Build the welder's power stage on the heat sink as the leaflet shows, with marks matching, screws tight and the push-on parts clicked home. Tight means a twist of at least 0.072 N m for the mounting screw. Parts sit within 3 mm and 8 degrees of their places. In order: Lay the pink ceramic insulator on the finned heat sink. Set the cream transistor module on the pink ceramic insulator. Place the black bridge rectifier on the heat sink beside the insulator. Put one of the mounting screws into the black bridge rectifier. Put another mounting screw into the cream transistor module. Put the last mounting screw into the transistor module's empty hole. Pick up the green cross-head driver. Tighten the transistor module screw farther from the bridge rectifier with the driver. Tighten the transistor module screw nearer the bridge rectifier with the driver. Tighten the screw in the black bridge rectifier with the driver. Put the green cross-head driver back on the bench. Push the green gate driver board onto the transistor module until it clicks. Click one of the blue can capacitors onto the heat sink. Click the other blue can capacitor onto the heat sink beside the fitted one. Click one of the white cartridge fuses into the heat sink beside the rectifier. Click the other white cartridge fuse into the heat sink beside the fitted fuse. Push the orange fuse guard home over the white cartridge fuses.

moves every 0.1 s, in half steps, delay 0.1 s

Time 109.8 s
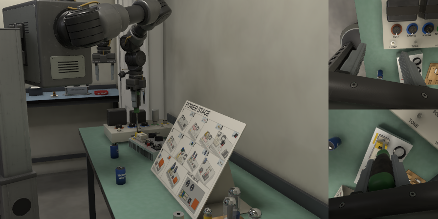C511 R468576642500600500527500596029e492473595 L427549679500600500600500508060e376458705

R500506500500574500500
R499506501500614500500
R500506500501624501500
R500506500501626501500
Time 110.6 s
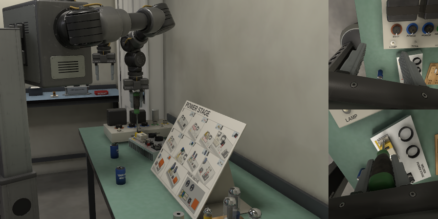C511 R468577642501600500599499513029e496482594 L427549679500600500600500508060e376458705

R501506501500626500500
R501506501500628500500e499502501
R501506501500628500500e499502501
R501506501501628501500e501496499
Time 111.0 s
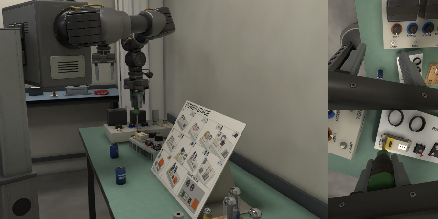C511 R468577642500600500570500429029e497484594 L427549679500600500600500508060e376458705

R501506501500626500500e504506499
R501506501500626500500e499504501
R503506500500626500500e500506500
R501506499500628500500e501500499
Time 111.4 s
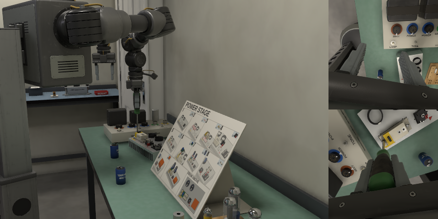C511 R468577642500600500496500400029e497484594 L427549679500600500600500508060e376458705

R501506499501628499500e501500499
R501506499500626500500e500502500
R501506499500626500500e500502500
R501506499501628501500e507508496
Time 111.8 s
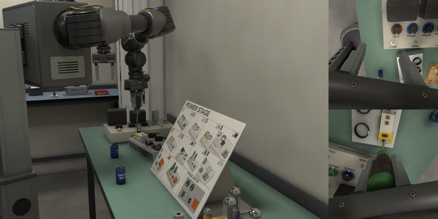C511 R469577642500600500424500435029e497484594 L427549679500600500600500508060e376458705

R501506499500628500500e506508497
R501506499500626500500e506510497
R501506499500618500500
R500506497500580500500
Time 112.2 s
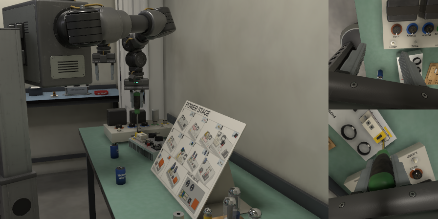C511 R469577642500600500401500512029e498486594 L427549679500600500600500508060e376458705

R501506499500538500500
hold
hold
hold
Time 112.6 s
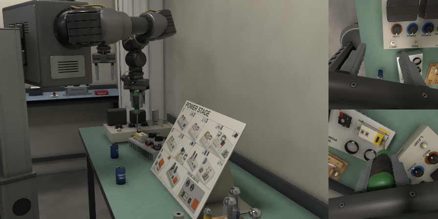C511 R469577642500600500407500536029e498487594 L427549679500600500600500508060e376458705

R500498500500482500500e500490500
R500492500500458500500
R501490501500424500500
R500494500500398500500e490466504
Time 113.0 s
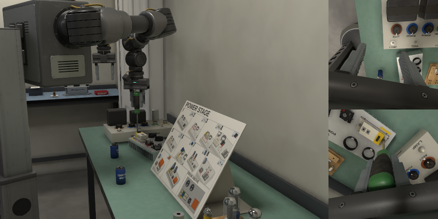C511 R469576642500600500401500512029e498484594 L427549679500600500600500508060e376458705

R500498500500380500500
R499498501500374500500
R499498501500374500500
R499498501500374500500e481464506
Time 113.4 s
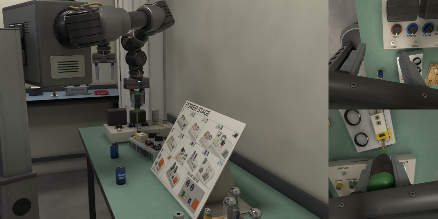C511 R469576642500600500423500436029e495478595 L427549679500600500600500508060e376458705

R500498500501374499500
R499498499501374499500
R499500499500374500500e490484504
R497500500500374500500e497500503
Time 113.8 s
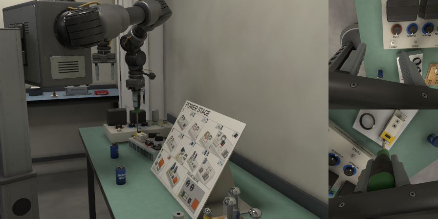C511 R468576642500600500496500400029e492472596 L427549679500600500600500508060e376458705

R497500500500374500500e500500500
R500500500500376500500e500502500
R500498500500374500500e500500500
R499500499500374500500e500500500
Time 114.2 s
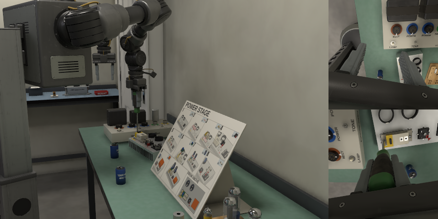C511 R468576643500600500571500430029e492473596 L427549679500600500600500508060e376458705

R497498497501374499500e501500499
R500500497501374499500e500500500
R499498499500374500500e500500500
R500500497500374500500e500500500
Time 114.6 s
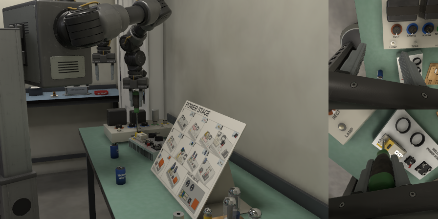C511 R468576642500600500600500505029e492472596 L427549679500600500600500508060e376458705

R500500497500374500500e499500501
R501500499500374500500e501498499
R501498499500374500500e499498501
R501500499500378500500e500500500
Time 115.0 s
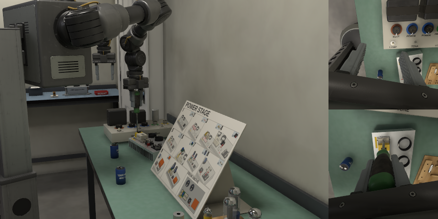C511 R468576642500600500563500577029e492472595 L427549679500600500600500508060e376458705

R501504499500400500500
R501510499500436500500e506518500
R500510500500508500500e514534498
R499508499500574500500e519544497
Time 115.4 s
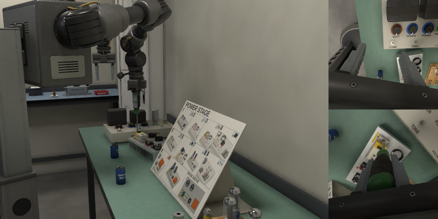C511 R468577642500600500526500597029e493475595 L427549679500600500600500508060e376458705

R500506500500614500500
R500506500501626501500
R500506500501626501500e509528498
R499506501501626501500
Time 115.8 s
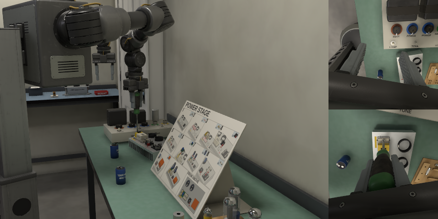C511 R468577642501600500586499551029e496481595 L427549679500600500600500508060e376458705

R499506501501626501500
R500506503501626501500e504522499
R501506501501626501500
R501506501501628501500e500504500
